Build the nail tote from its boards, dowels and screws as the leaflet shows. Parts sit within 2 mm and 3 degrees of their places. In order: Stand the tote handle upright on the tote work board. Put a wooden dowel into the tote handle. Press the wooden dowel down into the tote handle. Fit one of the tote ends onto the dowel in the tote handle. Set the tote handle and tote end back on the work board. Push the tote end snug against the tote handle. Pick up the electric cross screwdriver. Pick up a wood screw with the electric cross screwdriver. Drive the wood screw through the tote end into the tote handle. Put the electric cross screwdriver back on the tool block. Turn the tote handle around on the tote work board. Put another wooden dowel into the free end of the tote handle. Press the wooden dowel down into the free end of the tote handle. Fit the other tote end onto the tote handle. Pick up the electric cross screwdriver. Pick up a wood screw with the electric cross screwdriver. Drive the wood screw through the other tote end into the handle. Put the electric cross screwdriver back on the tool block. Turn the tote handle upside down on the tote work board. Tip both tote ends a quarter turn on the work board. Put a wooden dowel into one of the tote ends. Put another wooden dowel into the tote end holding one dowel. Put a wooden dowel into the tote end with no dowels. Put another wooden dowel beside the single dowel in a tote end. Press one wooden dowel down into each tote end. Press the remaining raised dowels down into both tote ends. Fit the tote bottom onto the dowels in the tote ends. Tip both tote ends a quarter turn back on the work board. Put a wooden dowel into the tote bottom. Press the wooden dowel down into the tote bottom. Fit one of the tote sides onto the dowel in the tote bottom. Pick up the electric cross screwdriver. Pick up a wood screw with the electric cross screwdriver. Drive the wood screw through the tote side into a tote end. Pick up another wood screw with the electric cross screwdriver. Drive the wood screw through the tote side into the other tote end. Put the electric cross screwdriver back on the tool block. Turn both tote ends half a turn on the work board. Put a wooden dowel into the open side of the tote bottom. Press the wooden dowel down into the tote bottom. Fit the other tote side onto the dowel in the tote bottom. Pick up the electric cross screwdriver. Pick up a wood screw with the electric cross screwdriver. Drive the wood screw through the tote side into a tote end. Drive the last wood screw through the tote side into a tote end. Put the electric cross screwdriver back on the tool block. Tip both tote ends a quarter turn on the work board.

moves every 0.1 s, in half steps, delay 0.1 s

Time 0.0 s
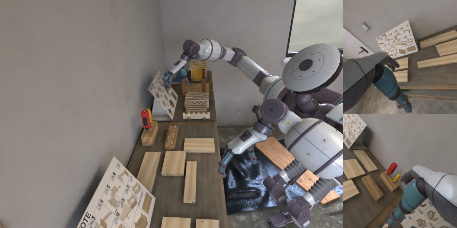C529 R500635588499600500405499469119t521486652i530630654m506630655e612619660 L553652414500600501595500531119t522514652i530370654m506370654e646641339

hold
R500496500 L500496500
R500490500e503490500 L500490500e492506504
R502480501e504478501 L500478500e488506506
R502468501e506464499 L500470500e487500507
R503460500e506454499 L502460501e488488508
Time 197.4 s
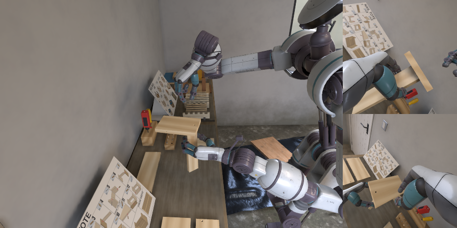C529 R511607481500600500407500463007t522538653i524578655m508554593e559612586 L512654463453496588588501547048t521477653i530408654m506408654e664700399

hold
hold
hold
hold
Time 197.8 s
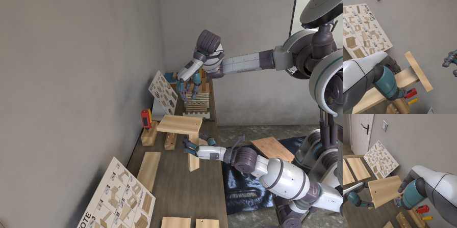C529 R512606481500600500407500463007t522538653i524578655m508554593e559612587 L513654464453496588588501547048t521477653i530408654m506408654e664700400

hold
hold
hold
L498504499
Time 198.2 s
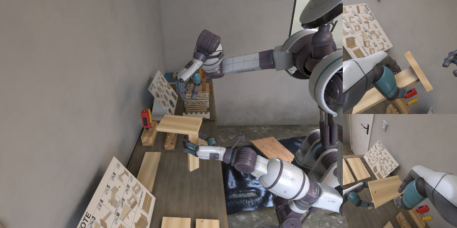C529 R512606481500600500407500463007t522538653i524578655m508554593e559612586 L513654464453496588588501547048t521477653i530408654m506408654e664700399

L500508500
L500516500500500500500
L502520501
L500526500500500500500
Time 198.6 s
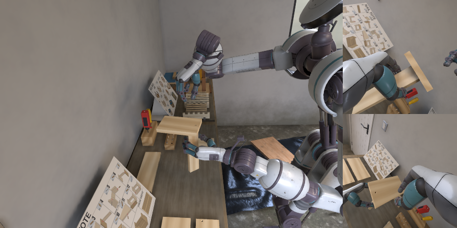C529 R512606481500600500407500463007t522538653i524578655m508554593e559612587 L513656464453496588588501547048t521477653i530408654m506408654e665700399

L500526500
L500520500500500500500
L499512502
L499504502
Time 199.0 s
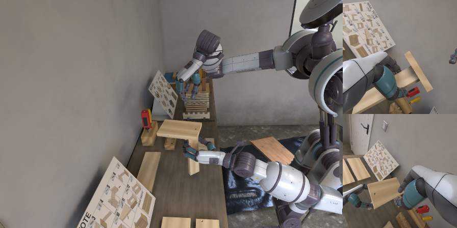C529 R512606481500600500407500463007t522538653i524578655m508554593e559612587 L513661464453497588588500547048t521477653i530408654m506408654e666699397

hold
hold
L503498500500500500500
hold
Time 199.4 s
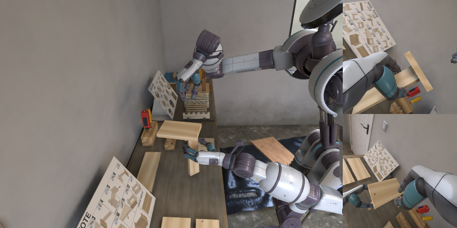C529 R512606481500600500407500463007t522538653i524578655m508554593e559612587 L513662464453497588588500547048t521477653i530408654m506408654e666699397

L502502501
L500506500
L500510500
L500510500
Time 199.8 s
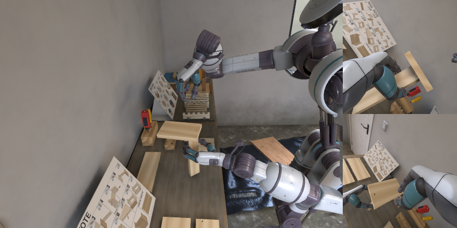C529 R512606481500600500407500463007t522538653i524578655m508554593e559612587 L513663464453497588588500547048t521477653i530408654m506408654e666699397

L500510500
L500510500
L500510500
L500510500
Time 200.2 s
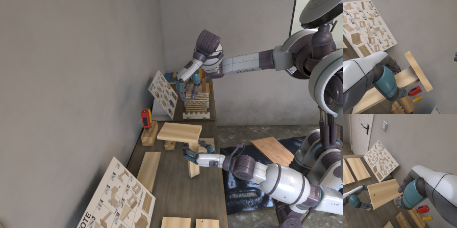C529 R512606481500600500407500463007t522538653i524578655m508554593e559612587 L513665464453497588588500547048t521477653i530408654m506408654e667699396

L500506500
hold
L500498500
L500498500
hold
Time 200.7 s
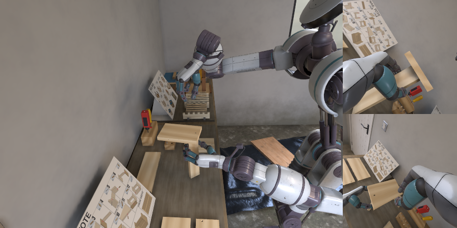C529 R512606481500600500407500463007t522538653i524578655m508554593e559612586 L513666464453497588588500547048t522477653i530408654m506408654e667699396

hold
hold
hold
hold
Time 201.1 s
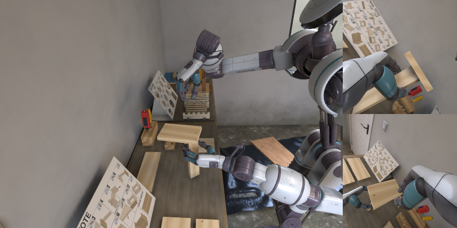C529 R512606481500600500407500463007t522538653i524578655m508554593e559612587 L513666464453497588588500547048t521477653i530408654m506408654e667699396

hold
hold
hold
L500502500
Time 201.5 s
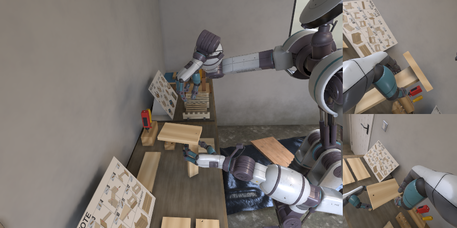C529 R512606481500600500407500463007t522538653i524578655m508554593e559612587 L513666464453497588588500547048t521477653i530408654m506408655e667699396

L500504500
L502506501
L502508501
Lt503458487m500514496
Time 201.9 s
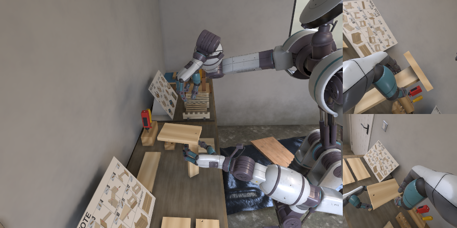C529 R512606481500600500407500463007t522538653i524578655m508554593e559612586 L513666464453497588588500547048t522477653i530408654m506408654e667699396

hold
hold
L498506499
hold
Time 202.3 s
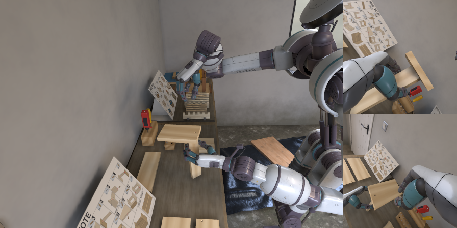C529 R512606481500600500407500463007t522538653i524578655m508554593e559612587 L513666464453497588588500547048t524477653i530408654m506408654e667699396

hold
L498508499
hold
hold
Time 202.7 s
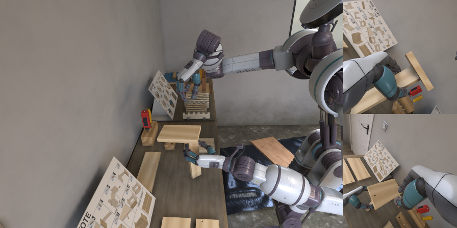C529 R512606481500600500407500463007t522538653i524578655m508554593e559612587 L513666464453497588588501547048t524477653i530408654m506408654e667699395

hold
hold
L497510500
L497512500t500458487m500513497
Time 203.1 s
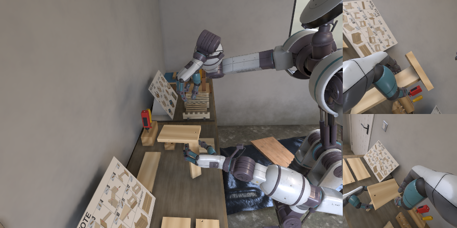C529 R512606481500600500407500463007t522538653i524578655m508554593e559612587 L513666464453497588588501547048t524477653i530408654m506408654e667699395

hold
hold
hold
hold
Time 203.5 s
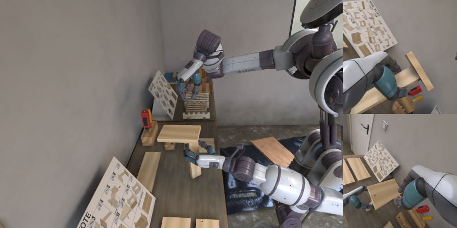C529 R512606481500600500407500463007t522538653i524578655m508554593e559612587 L513666464453496588588501547048t524477653i531408654m506408654e667699395

hold
hold
L498510499
Lt499458487
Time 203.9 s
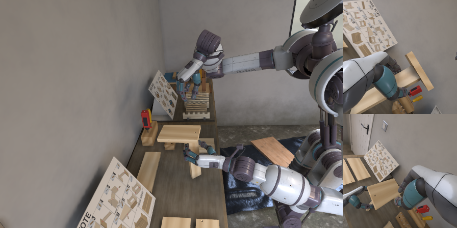C529 R512606481500600500407500463007t522538653i524578655m508554593e559612587 L513666464453496588588501547048t524477653i531408654m506408654e667699395

hold
hold
L498510499500500500500
L501510498
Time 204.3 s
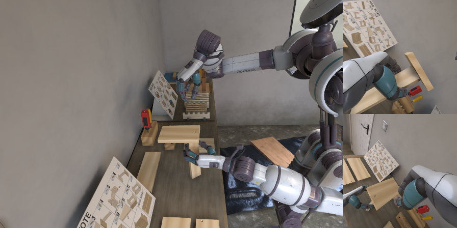C529 R512606481500600500407500463007t522538653i524578655m508554593e559612587 L513666464453496588588501547048t524477653i531408654m506408654e667699395

L503510497502500501500
L504510495502500501500
L504512495502500501500
L504510495502500501500t498458487m501513497
